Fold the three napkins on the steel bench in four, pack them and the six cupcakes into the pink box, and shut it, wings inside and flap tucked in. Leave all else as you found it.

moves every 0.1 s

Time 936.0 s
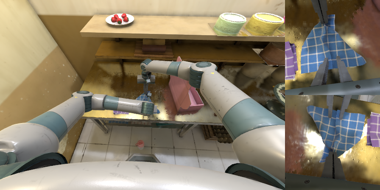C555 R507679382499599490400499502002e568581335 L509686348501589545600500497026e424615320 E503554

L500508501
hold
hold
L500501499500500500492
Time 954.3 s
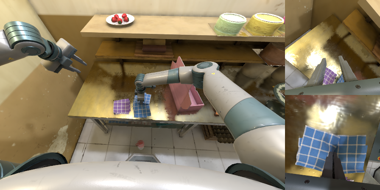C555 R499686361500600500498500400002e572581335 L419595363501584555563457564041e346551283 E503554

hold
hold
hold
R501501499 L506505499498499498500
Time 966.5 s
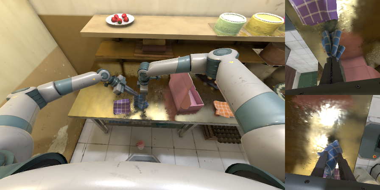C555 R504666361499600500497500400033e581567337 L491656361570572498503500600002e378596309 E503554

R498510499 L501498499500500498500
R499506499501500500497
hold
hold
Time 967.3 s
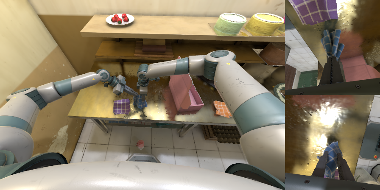C555 R503668361500600500497500400030e579569337 L491656361571571498503500600002e378596309 E503554

R501499498500500500503
hold
hold
R501499499500500500497
hold
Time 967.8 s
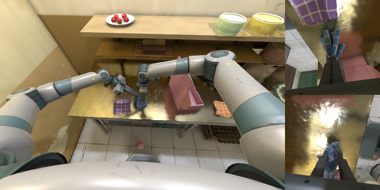C555 R503668361500600500497500400032e579569337 L491656361571571498503500600002e378596309 E503554

hold
hold
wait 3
R504495499500500500505 L498492499503502500500
R507491499500500500508 L496483499505505501500
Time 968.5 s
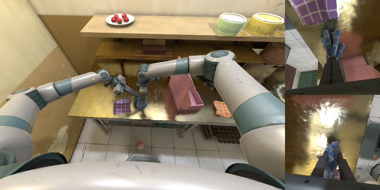C555 R503668361500600500497500400035e579569337 L491656361571571498503499600002e378596309 E503554

R510486499 L492473499508508502500
R512483498 L491468499509510503500
R512482498 L489466499510511503500
R509481498500500501506e510486500 L489468499511512503500e492478505
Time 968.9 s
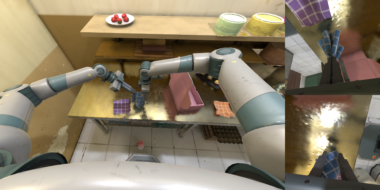C555 R507663361500600500497500400038e584566337 L488646361568573498514490599002e375591309 E503554

R505481499 L488471499511512503500e492480503
R502481499500500503503 L487474499512513503500
R499480498500500505500 L486476498512515503500
R497479498501500508503 L485476498513516503500
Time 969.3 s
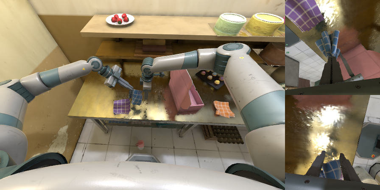C555 R508657361497600500497500400047e587562336 L483637361565576498529477593002e372584310 E503554

R496478497501500511500 L484477498513517503500
R496479497501500514504 L483477498514518503500
R495478497500500516500 L482478498514519503500
R494478497500500517503 L482479497514519503500
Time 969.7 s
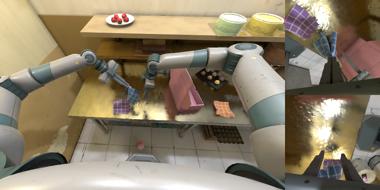C555 R506650360483598501497500400054e596561334 L477630361562578497548465580002e369579309 E503554

R493478497500500518500 L482479497514519503500
R492478497501500519503 L482480497515519503500
R493479496501500519500 L482482497514519503500
R493480497501500519504 L483483497513518503500
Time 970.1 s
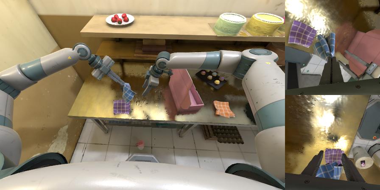C555 R503643359462593501497500400060e607564329 L470624360559581498565454561002e365575307 E503554

R493481497501500518500 L485484497512517503500
R494482497500500517503 L486485497512516502500
R494484497500500516500 L487487497510514502500
R495486497500500514503e517510488 L488489497509512502500
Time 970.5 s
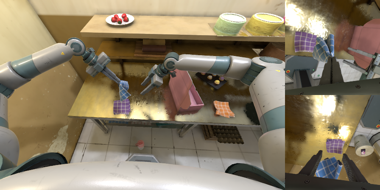C555 R501637359445583501497500400067e615569324 L465619359556583498576449540002e363572305 E503554

R496489498501500511500e512509491 L491491498507509502500
R497491498501500508500 L494492499507509501500
R499495498500500505500 L496495499511517500500
R500497498 L498497499518527500500
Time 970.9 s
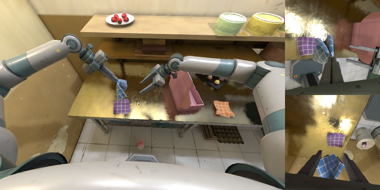C555 R499633359436577502497500400070e619571322 L462616359555584499581448525002e362570305 E503554

L500499498525538499500
L501499498529544499500e503503502
R500499499 L501499499532549499500
L501498499533551499500
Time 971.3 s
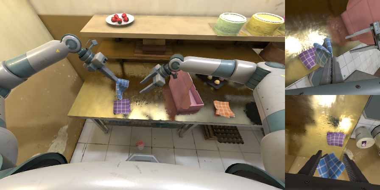C555 R499633358435576501497500400070e620571321 L462616359555584499580448469002e362572304 E503554

L501499499534552499500
L501499499534552499500
L501500499533551499500
L501499499532549499500
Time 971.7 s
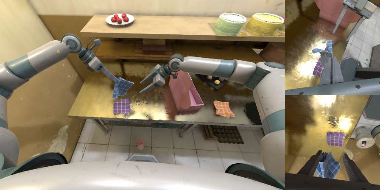C555 R499633358435576501497500400070e619571321 L462616359554584499542471414002e362574304 E503554

L501499498528543499500e502501502
L501499498523535499500
L500499498514522500500
L500499499507511500500
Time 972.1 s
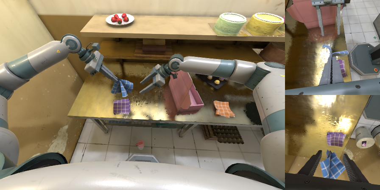C555 R499633358435576501497500400070e619571321 L462616359554584499501498400002e362574304 E503554

hold
hold
hold
hold
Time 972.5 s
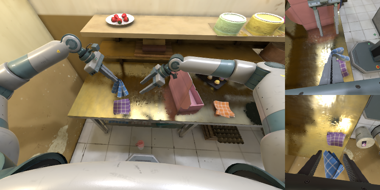C555 R499633358435576501497500400070e619571321 L462616359554584499497500400002e363574304 E503554

hold
hold
hold
hold
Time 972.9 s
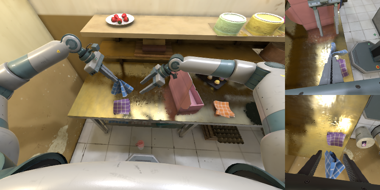C555 R499633359435576501497500400070e619571321 L462616359554584499498500400002e363574304 E503554

hold
hold
hold
hold
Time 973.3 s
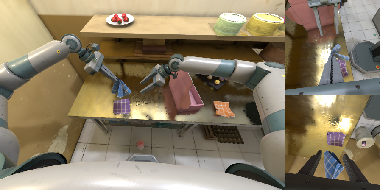C555 R499633359435576501497500400070e619571321 L462616359554584499498500400002e363574304 E503554

hold
hold
hold
hold
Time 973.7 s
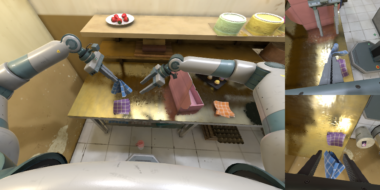C555 R499633359435576501497500400070e619571321 L462616359554584499498500400002e363574304 E503554

hold
hold
hold
hold
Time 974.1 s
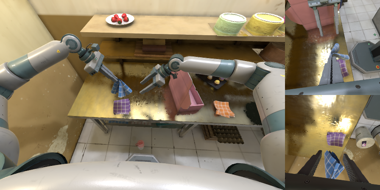C555 R499633359435576501497500400070e619571321 L462616359554584499498500400002e363574304 E503554

hold
hold
hold
R501498498
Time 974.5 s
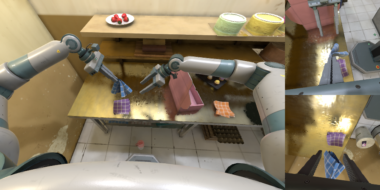C555 R499633359435576501497500400070e619571321 L462616359554584499498500400002e363574304 E503554

R500493495500504501500
R499486493501508501500
R497479489501513501500
R496474487501515501503
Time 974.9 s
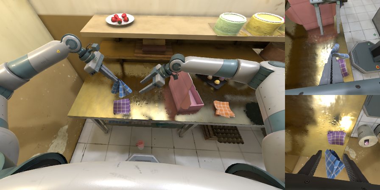C555 R499630357435576507490500401070e621569321 L462616359554584499498500400002e362574304 E503554

R495473485500517502500
R494475486500518502500
R493481488500519503500 L501499499
R491486490500519503500
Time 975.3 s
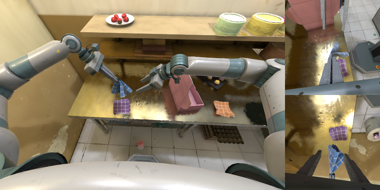C555 R497622353437575520470500405073e622567320 L462616359554584499498500400002e363574304 E503554

R487490491501520503500
R484491491501521503500
R480493492502522503500e469523513
R478493493502523503500e461523516
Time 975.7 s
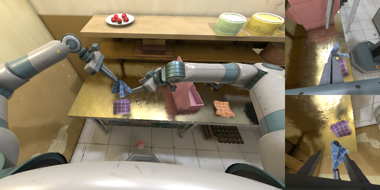C555 R492619350441572536448500415073e616574323 L462616359554584499498500400002e363574305 E503554

R476494493503522503500
R476494493502521503500
R476494494502518503500
R478495496502515502500
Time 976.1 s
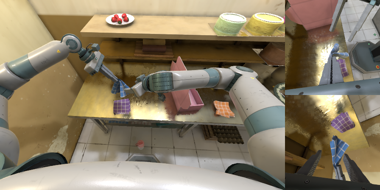C555 R484617348450570551429500430073e600582328 L462616359554584499498500400002e363574305 E503554

R481497497502511502500
R484499499
R487504502
R488508506500501500500
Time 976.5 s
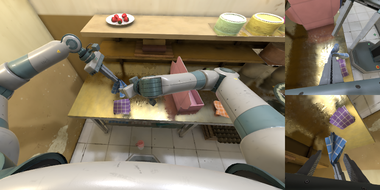C555 R478617348454568557422500437073e590585330 L462616359554584499498500400002e363574305 E503554

R489513510
R489516513e494505500
R491518515
R492518515
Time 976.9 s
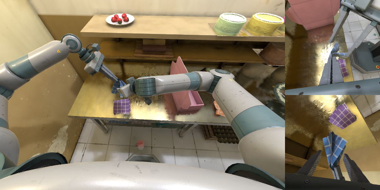C555 R473622352454568557422500438073e587587330 L462616359554584499498500400002e363574305 E503554

R494515512
R495511509
R497506505
hold
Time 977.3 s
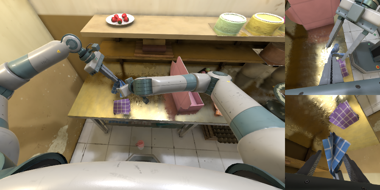C555 R471627356454568557422500438073e586590330 L462616359554584499498500400002e363574305 E503554

hold
hold
hold
hold
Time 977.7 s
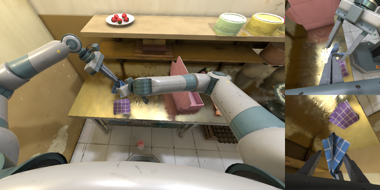C555 R471627357454568557422500438073e586590330 L462616359554584499498500400002e363574305 E503554

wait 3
R501499499500500500489
R500501500
R499502501500500500473
R499502501
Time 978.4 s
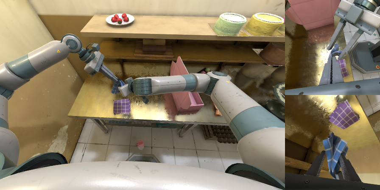C555 R471628357454568557422500438042e585590330 L462616359554584499498500400002e363574305 E503554

R499502501500500500490
R500501500500500500479
hold
hold
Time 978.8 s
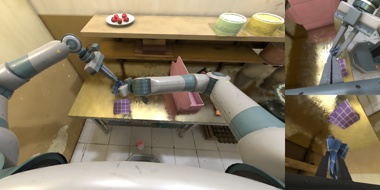C555 R470628358454568557422500438021e585590330 L462616359554584499498500400002e363574305 E503554

R501499499501500500490
R501499499501500500490
R500499499500500500495
R500499499500500500495
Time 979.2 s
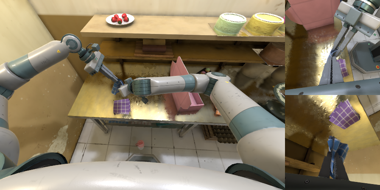C555 R470628358454568557422500438003e585591329 L462616359554584499498500400002e363574305 E503554

hold
hold
hold
hold
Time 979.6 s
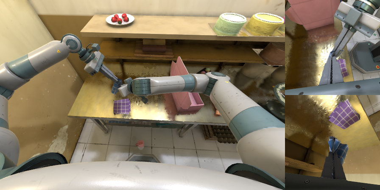C555 R470628358454568557422500438003e585591330 L462616359554584499498500400002e363574305 E503554

hold
hold
hold
hold
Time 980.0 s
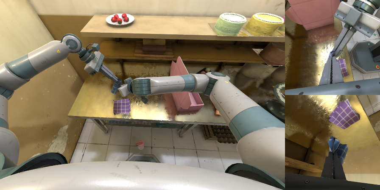C555 R470628358454568557422500438003e585591330 L462616359554584499498500400002e363574305 E503554

hold
hold
hold
hold
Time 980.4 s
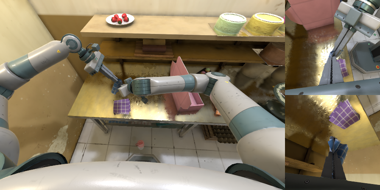C555 R470628358454568557422500438003e585591330 L462616359554584499498500400002e363574305 E503554

hold
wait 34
R502499499
R503499499
hold
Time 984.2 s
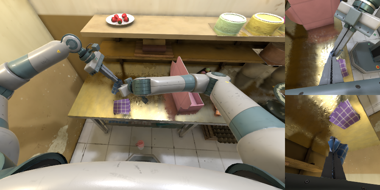C555 R470628358454568557422500438003e585591330 L462616359554584499498500400002e363574305 E503554

hold
hold
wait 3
R502500498499498498500
R503500498497495496500 L502500499500500499500
